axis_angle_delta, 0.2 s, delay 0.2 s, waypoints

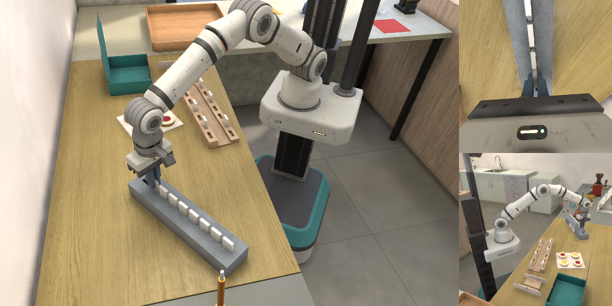R 685 -243 882, -1 0 -100, 94 -33 -1, 7. Base. Camera 1229 176 1612, -69 -26 -68, -39 92 4

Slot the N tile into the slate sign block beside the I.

position: 0.0 0.0 -1.8; rotation: -0.05 0.58 -0.81 0.7; gripper: 0.0
base: 0.0 0.0 0.0
